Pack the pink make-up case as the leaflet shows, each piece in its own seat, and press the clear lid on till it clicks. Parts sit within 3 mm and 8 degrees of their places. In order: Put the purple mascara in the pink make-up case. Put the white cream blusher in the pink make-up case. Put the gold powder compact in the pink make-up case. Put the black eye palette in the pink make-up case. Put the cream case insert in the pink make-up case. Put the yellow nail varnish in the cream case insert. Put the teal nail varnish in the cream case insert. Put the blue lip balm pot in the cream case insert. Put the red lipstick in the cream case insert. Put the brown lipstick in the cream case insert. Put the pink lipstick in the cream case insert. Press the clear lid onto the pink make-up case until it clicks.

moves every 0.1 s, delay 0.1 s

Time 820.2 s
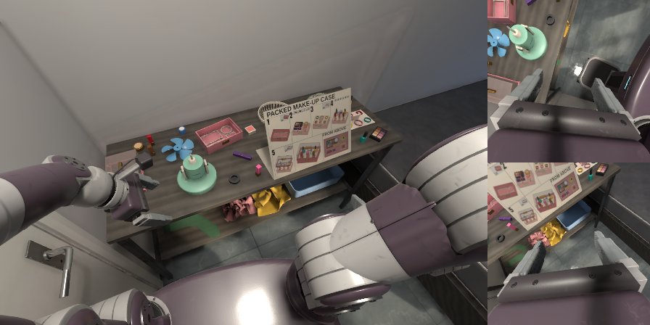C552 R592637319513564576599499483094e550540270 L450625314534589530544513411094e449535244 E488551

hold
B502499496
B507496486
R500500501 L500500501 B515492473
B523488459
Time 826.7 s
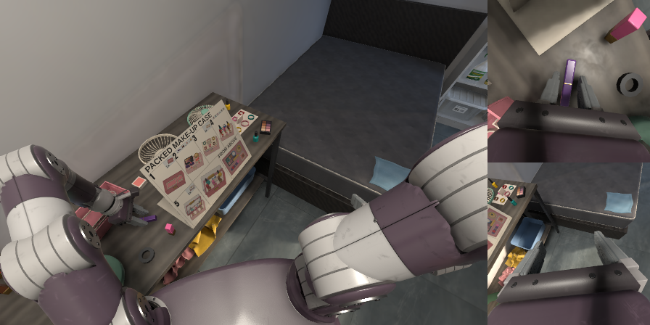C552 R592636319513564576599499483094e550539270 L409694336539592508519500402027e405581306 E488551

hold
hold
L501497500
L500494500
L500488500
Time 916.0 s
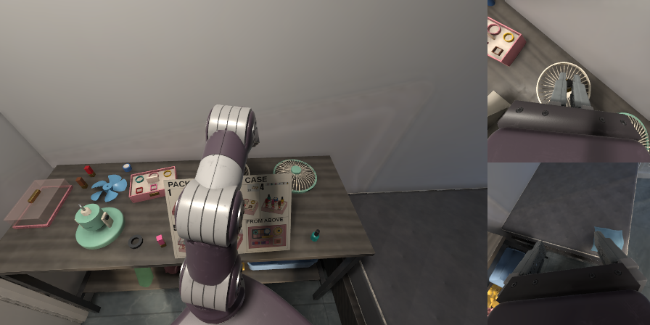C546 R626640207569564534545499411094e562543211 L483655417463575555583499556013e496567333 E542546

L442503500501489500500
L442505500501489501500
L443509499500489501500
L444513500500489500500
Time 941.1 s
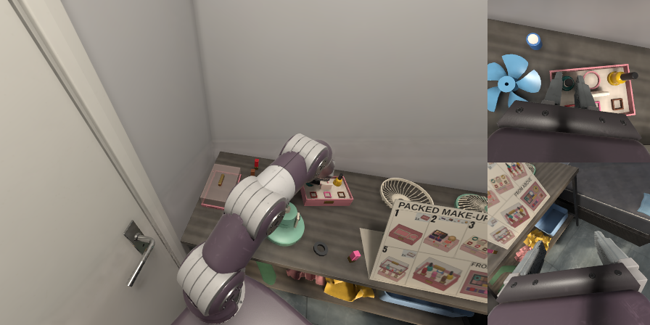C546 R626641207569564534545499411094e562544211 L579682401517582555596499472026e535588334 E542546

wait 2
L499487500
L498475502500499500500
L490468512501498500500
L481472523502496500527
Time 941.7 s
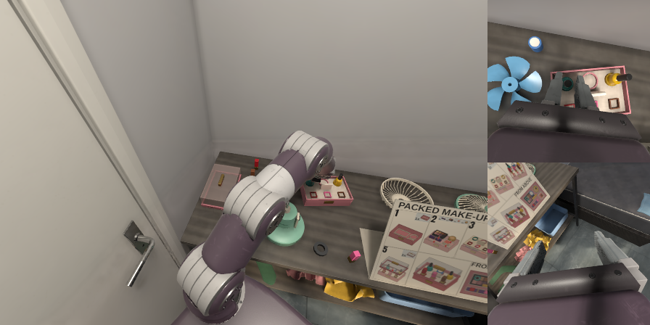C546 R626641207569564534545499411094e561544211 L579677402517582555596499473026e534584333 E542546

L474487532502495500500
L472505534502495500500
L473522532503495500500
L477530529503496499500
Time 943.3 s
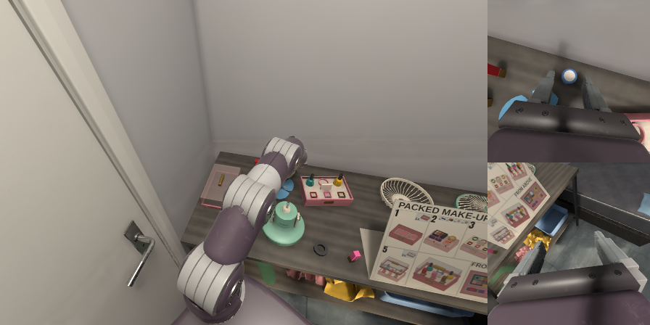C546 R626641207569564534545499411094e562544211 L560689429510578562599500485053e526602348 E542546

L502516511
L501514506
L500510502
L500505500
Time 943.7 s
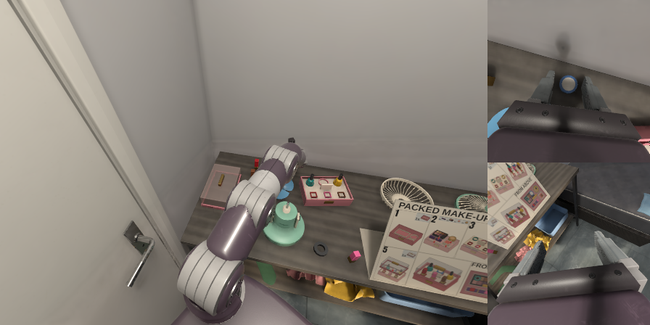C547 R626641206569564534545499411094e562544211 L561696433509578562599500486053e527611350 E542546

hold
hold
L500499499500500500460
L500499499500500500460
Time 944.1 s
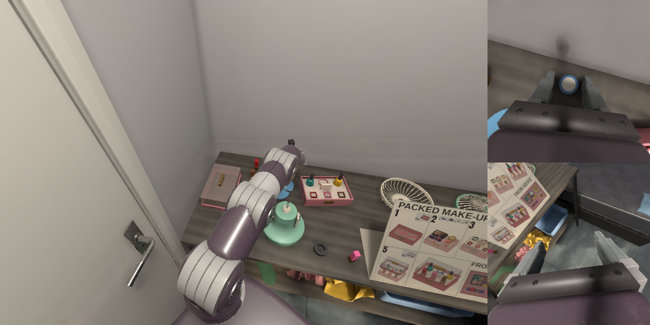C546 R626641207569564534545499411094e562544211 L561698434509578562599500485053e527613350 E542546

L499499499500500500460
L499499499500500500490
L499498499500500500490
L500495500500500500490
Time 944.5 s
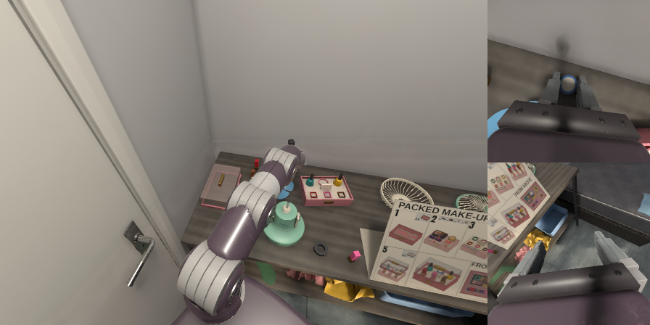C546 R626641207569564534545499411094e562544211 L561698434509578562599500486033e527612350 E542546

L500490500
L500484499
L499482499
L499487499
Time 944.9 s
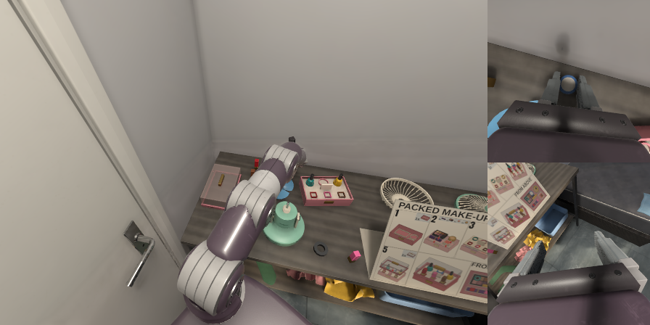C547 R626641207569564534545499411094e562544211 L561693434509578562599500485033e527610350 E542546

L499494499500500500500
hold
hold
L505490493
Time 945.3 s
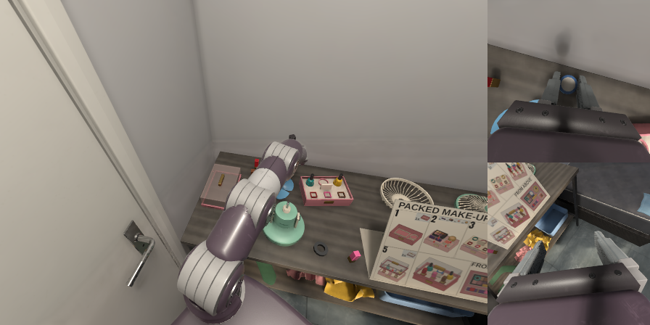C546 R626641207569564534545499411094e562544211 L561691434509578562599500485033e526607350 E542546

L512481487500499500500
L519471480500498500500
L523465476500497500500
L525461474500497500500
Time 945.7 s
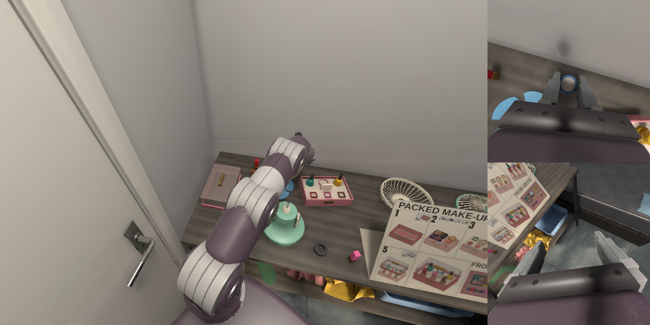C547 R626641206569564534545499410094e562544211 L567683428509577563599499487033e529600346 E542546

L526462473500497500500
L528466471499496500500
L531472470499496500500
L532484468500496500500
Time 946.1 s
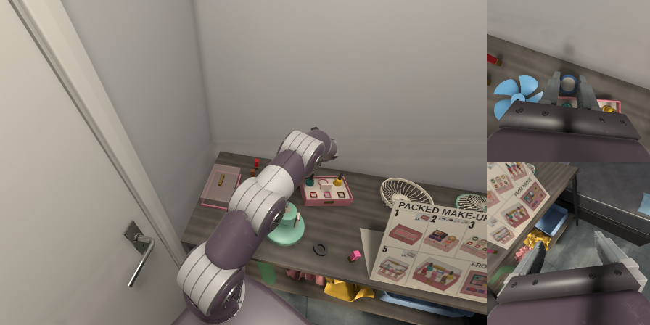C546 R626641207569564534545499410094e562544211 L578668416506577563600499492033e534589338 E542546

L532497468500497500500
L528506472500497500500
L521510478
L514508485500499500500
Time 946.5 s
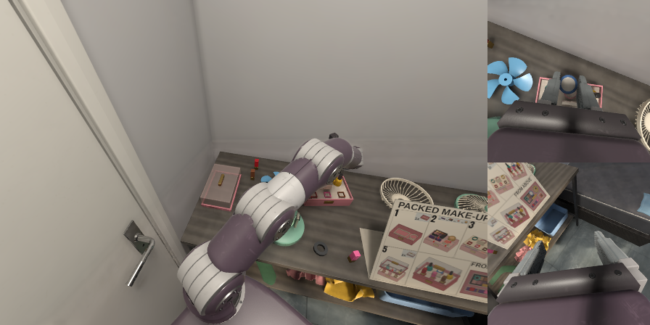C546 R626641207569564534545499410094e561544211 L590668404503578563600499496033e542589331 E542546

L509505490500499500500
L505503494
hold
L500500498500500499500
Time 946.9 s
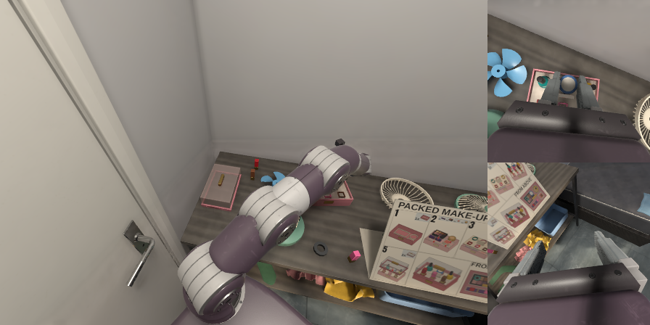C546 R626641207569564534545499410094e561544211 L594671400502578563600500497033e545592328 E542546

hold
hold
hold
L499501504
L499504507499500499500
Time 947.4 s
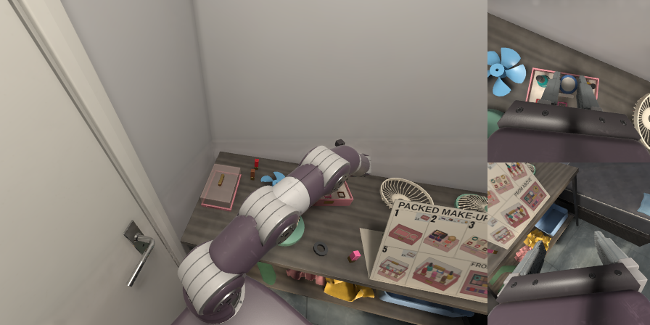C546 R626641207569564534545499411094e561544211 L594671400502578563600499498033e545592328 E542546

L499508506
L499511503
L499517500
L499520499
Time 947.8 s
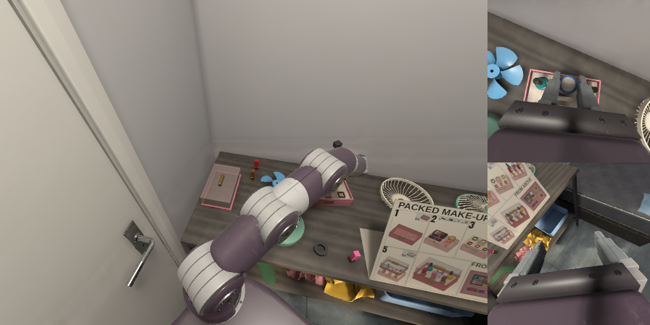C546 R626641207569564534545499411094e561544211 L594675402503578562600498498033e545595329 E542546

L499521499
L500518500
L499513500
L499508499
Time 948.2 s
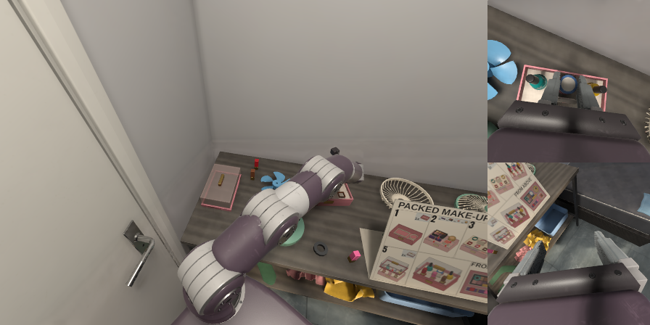C546 R626641207569564534545499411094e561544211 L594683402503578562600498498033e546602330 E542546

L499503499
hold
hold
L498501500
L498503501501500501500
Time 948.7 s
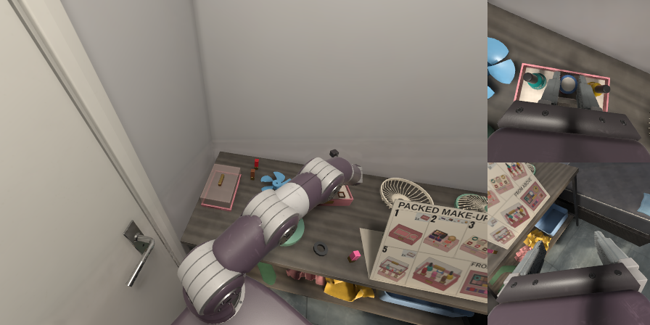C546 R626641207569564534545499411094e561544211 L595685402503578562600498498033e547604330 E542546

L498505501
L499506500
L499505499
L499504499
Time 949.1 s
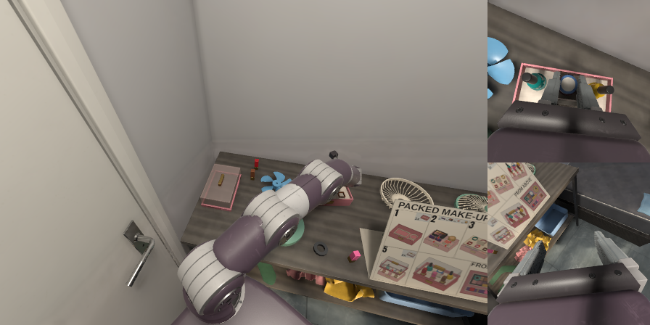C546 R626641207569564534545499411094e561544211 L594688403502578563600499498033e547606330 E542546

hold
hold
L499500500
hold
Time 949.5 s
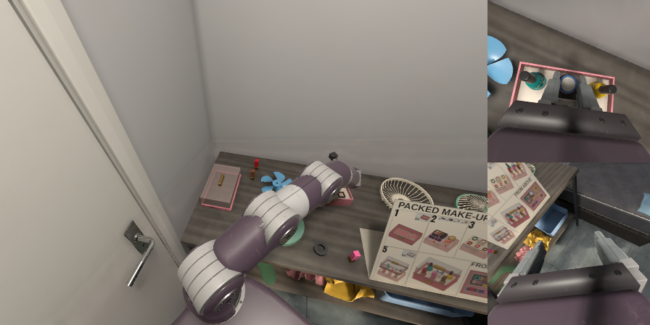C546 R626641207569564534545499411094e561544211 L594688403502578563600499498033e547607331 E542546

L499500500500500500514
hold
L499499500
hold
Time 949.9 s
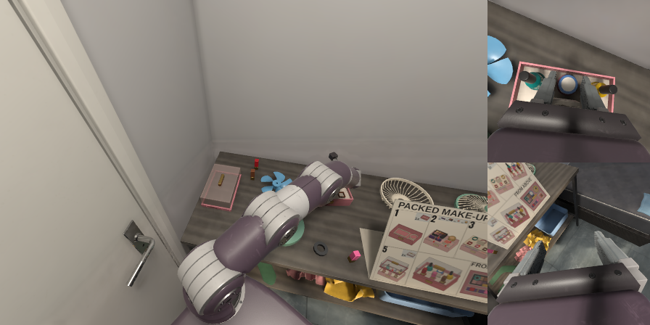C546 R626641207569564534545499411094e561544211 L594689403502578563600499498047e547607331 E542546

hold
hold
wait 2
L498487500
L497474500500500500490
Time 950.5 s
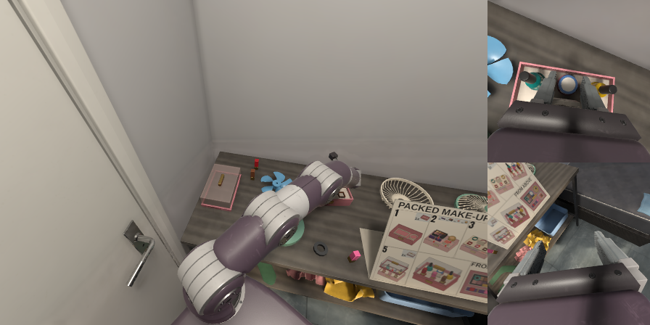C546 R626641207569564534545499411094e561544211 L594688402502578563600499497047e547607331 E542546

L491461502
L481458505500501500500
L469463510500502500500
L458476514500502500500
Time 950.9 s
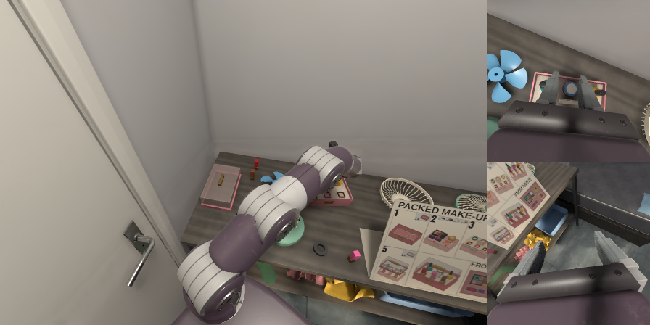C546 R626641207569564534545499411094e561544211 L589673404503577563600499496037e544594330 E542546

L452488516500502500500
L449497516500502501500
L449503516499502501500
L450506515499503500500
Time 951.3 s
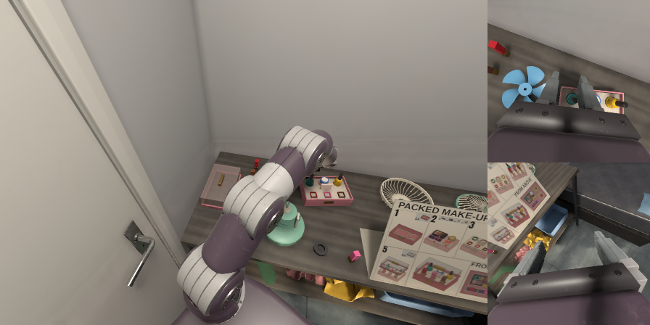C546 R626641207569564534545499411094e562544211 L570670411505577563600499493037e533583334 E542546

L450508515500503500500
L450509515500502500500
L450509515500502500500
L450509515500502500500
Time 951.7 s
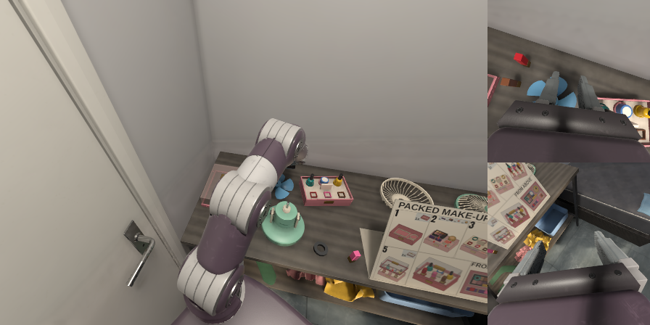C546 R626641207569564534545499411094e562544211 L550673418507578563599499489037e521581339 E542546

L451509514500502500500
L453509514500502500500
L459508512501502500500
L466506510501502500500
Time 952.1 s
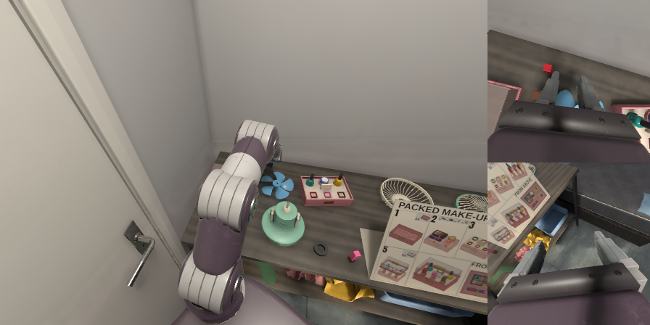C546 R626641207569564534545499411094e562544211 L530678425510578562599499486037e509584343 E542546

L474505507
L481503505500501501500
L489501503
L495500501
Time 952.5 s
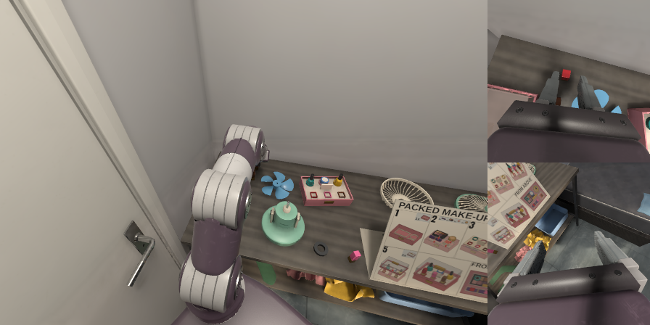C546 R626641207569564534545499411094e562544211 L520680428511578562599500483037e502587345 E542546

L498499500
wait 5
L500499499
hold
hold
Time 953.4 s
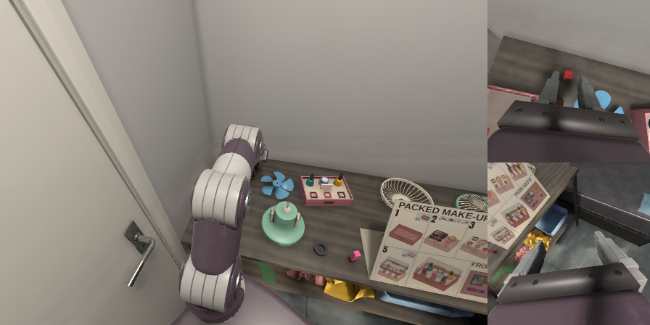C546 R626641207569564534545499411094e562544211 L520680428510578562599500483037e501587345 E542546

L501504506500501499500
L503509512500502499500
L503513514500502500500
L502514513
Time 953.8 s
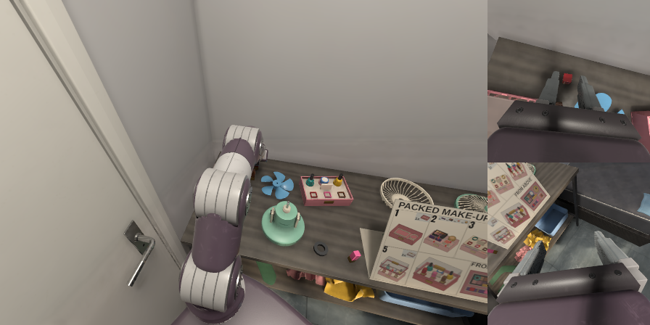C546 R626641207569564534545499411094e562544211 L521683432512578562598499481037e502591349 E542546

L501516508500501500500
L501517503
L500514499
L500509499
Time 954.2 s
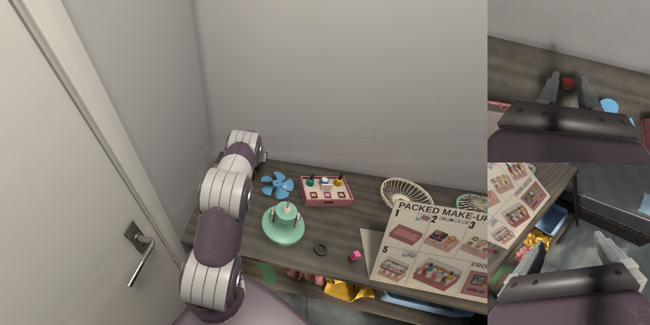C547 R626641207569564534545499411094e562544211 L521690434512578561598500481037e502596351 E542546

L500504499
hold
hold
L500499499500500500463
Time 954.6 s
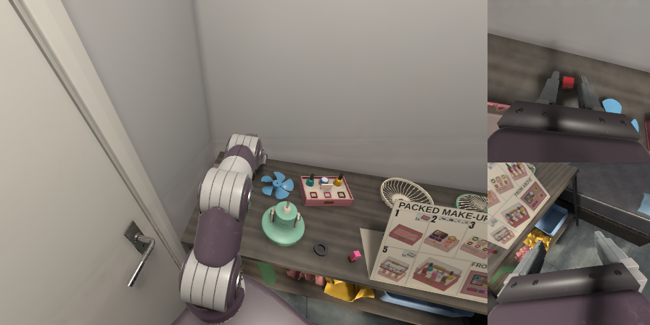C546 R626641207569564534545499411094e562544211 L521692434513578562598500481037e502599351 E542546

hold
hold
hold
L499498500
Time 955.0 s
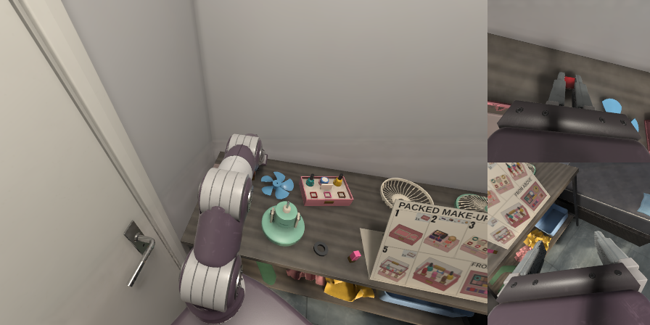C546 R626641207569564534545499411094e562544211 L521692434512578561598500481018e502599351 E542546

L499495500
L500490499
L500484499
L500481499
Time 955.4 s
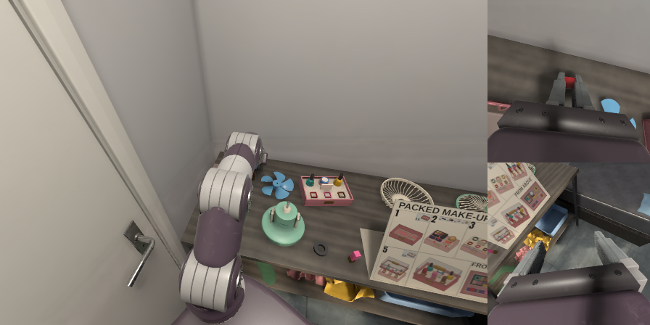C547 R626641207569564534545499411094e562544211 L521690434513578562598500481018e502598351 E542546

L499486499
hold
hold
L500499500
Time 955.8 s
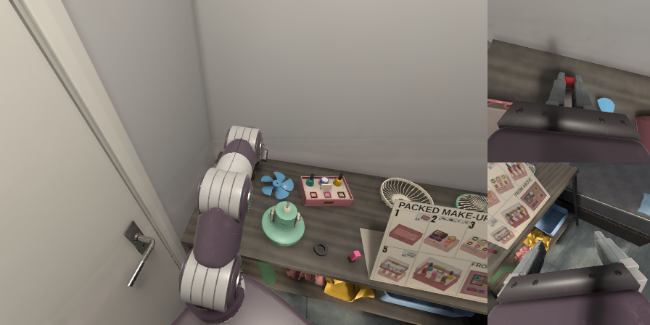C546 R626641207569564534545499411094e562544211 L521685434513578561598499481018e502593351 E542546

hold
hold
L508492492
L517485485501499500500
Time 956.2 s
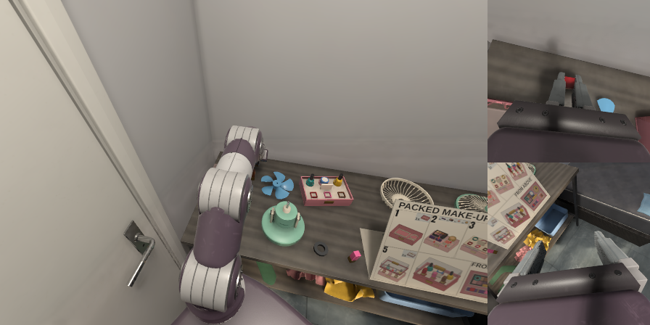C547 R626641207569564534545499411094e562544211 L523685433513578561598499481018e503592350 E542546

L525477477501498500500
L531473472500497500500
L535472470499497500500
L536475469499497500500
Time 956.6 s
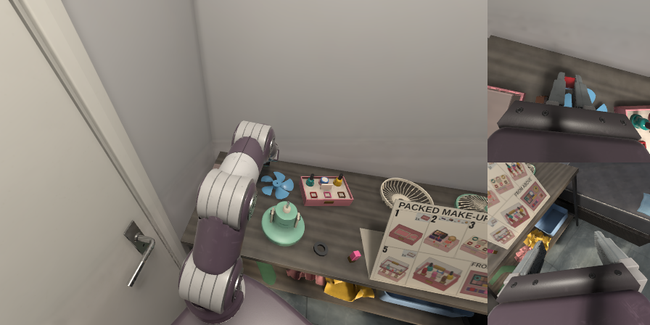C546 R626641207569564534545499410094e562544211 L532676425511577563599499484018e508585344 E542546

L537481467499497500500
L539487466500497500500
L540491465500497500500
L540493464500496500500
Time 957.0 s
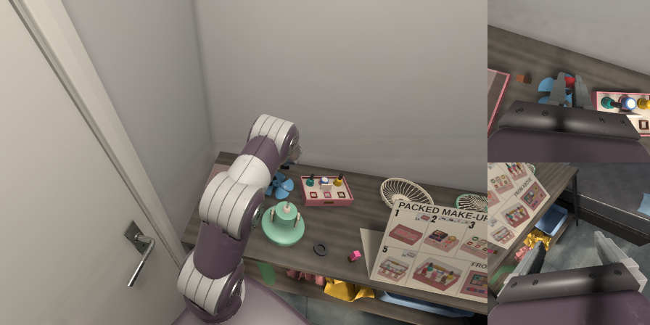C546 R626641207569564534545499410094e562544211 L548669411508577563599499488018e517576336 E542546

L540493464499496500500
L540494465499497499500
L539494466500497499500
L537495468500497500500
